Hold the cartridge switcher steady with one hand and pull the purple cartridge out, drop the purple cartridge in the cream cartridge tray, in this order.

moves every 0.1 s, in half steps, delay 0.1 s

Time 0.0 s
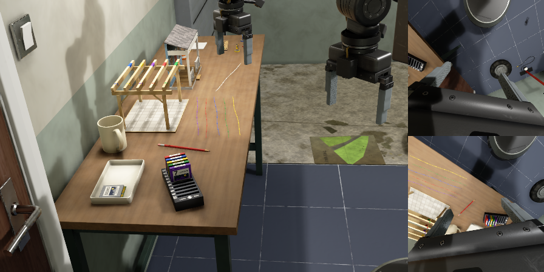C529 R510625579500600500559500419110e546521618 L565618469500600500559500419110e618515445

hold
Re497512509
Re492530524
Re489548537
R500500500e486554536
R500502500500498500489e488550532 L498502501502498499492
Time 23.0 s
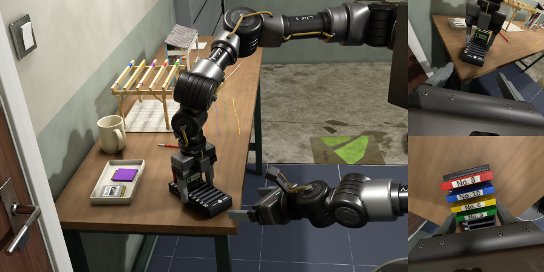C529 R479692515500600500578500562075e515601559 L509681486434541563569500572099e610634417

R459502542498544501500
R461502539498542501500
R470502530498534501500
R481502518498522501522
R490502510
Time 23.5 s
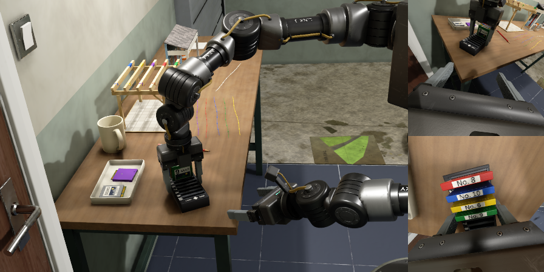C529 R470692523500600500594500533075e514603561 L509681486434541563569500572099e610634417

R493502504498504501500
hold
hold
R500498500
hold
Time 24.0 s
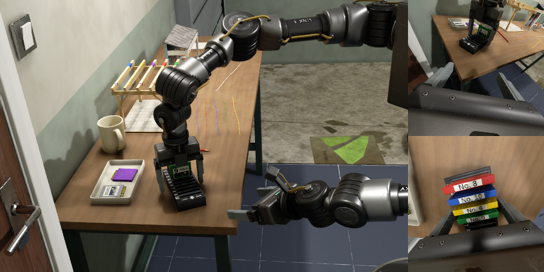C529 R469693525500600500596500528097e514604561 L509681486434541563569500572099e610634417

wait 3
R502488499
R500476500e501478502
R500452500
R501432502
R502414499
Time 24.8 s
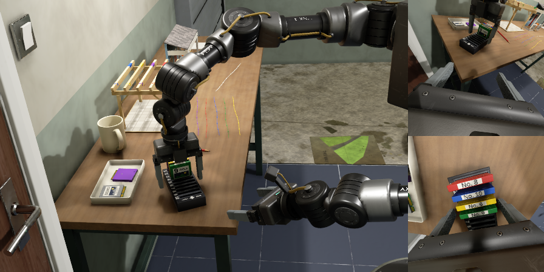C529 R469689525500600500596500528097e514601562 L509681486434541563569500572099e610635417

R502408499e508438497
R502410499e510434490
R502418499502500499500
R500438500
R498458501
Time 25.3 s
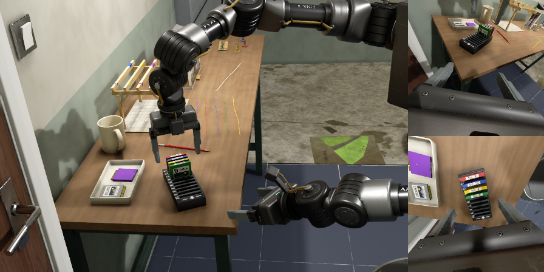C529 R469668525500600500596500528097e516587562 L509681486434541563569500572099e610635417

R501480502
hold
hold
hold
hold
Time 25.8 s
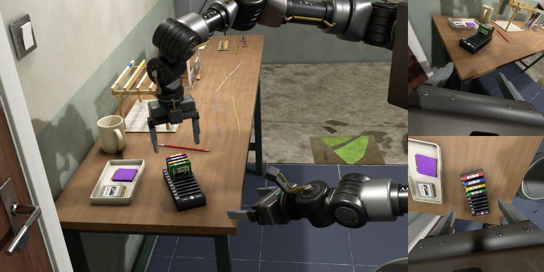C529 R469662525500600500596500528097e517584561 L509681486434541563569500572099e610635417

hold
hold
hold
hold
hold
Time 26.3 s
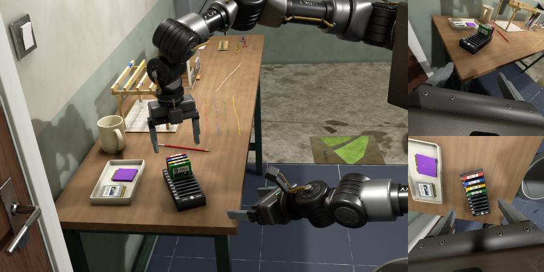C529 R469662525500600500596500528097e517584561 L509681486434541563569500572099e610635417

hold
hold
hold
hold
hold
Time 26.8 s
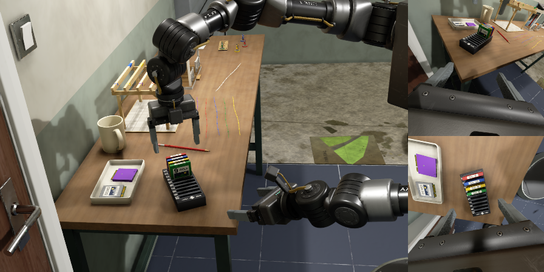C529 R469662525500600500596500528097e517584561 L509681486434541563569500572099e610635417

done
